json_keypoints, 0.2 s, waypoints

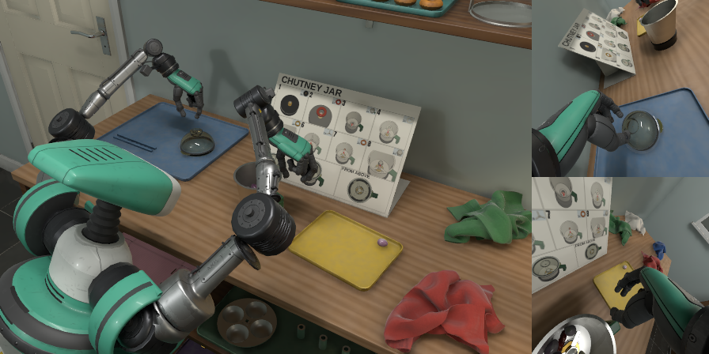R 626 -103 155, 0 1 -100, 59 -81 -1, 29, tips 15 25 124, 24 69 125, 6 69 125, -10 39 65, -22 39 59. L 630 367 130, -2 0 -100, -59 80 1, 16, tips 15 -25 124, 15 -68 125, 6 -44 74, -10 -40 66, -21 -39 60. Base. Camera -91 -828 878, 53 62 -58, 76 -65 0
{"right": {"points": [626.6, -103.9, 275.1, 611.9, -83.4, 155.3, 640.6, -122.7, 154.9], "thumb": [14.6, 25.0, 124.0], "index": [23.7, 68.8, 125.0], "middle": [6.3, 68.6, 125.0], "ring": [-10.0, 39.5, 65.2], "little": [-21.6, 39.3, 59.1]}, "left": {"points": [631.7, 367.0, 250.0, 618.9, 381.8, 130.3, 640.2, 353.0, 129.8], "thumb": [14.5, -25.1, 123.9], "index": [15.0, -68.1, 125.1], "middle": [6.1, -43.9, 74.1], "ring": [-9.8, -40.2, 66.1], "little": [-21.3, -39.2, 59.8]}, "base": [0.0, 0.0, 0.000]}

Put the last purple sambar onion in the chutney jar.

{"right": {"points": [651.8, -158.4, 256.9, 640.6, -136.3, 137.0, 663.6, -179.2, 136.8], "thumb": [14.6, 24.8, 124.0], "index": [23.7, 69.1, 124.9], "ring": [-10.0, 40.4, 65.9], "little": [-21.3, 39.3, 59.2]}, "left": {"points": [631.6, 367.3, 250.6, 618.9, 382.0, 130.8, 640.1, 353.3, 130.3], "thumb": [14.6, -25.2, 123.9], "index": [14.7, -68.3, 125.1], "middle": [6.0, -43.9, 74.2], "ring": [-9.8, -40.2, 66.2], "little": [-21.1, -39.3, 59.9]}, "base": [0.0, -0.1, 0.000]}
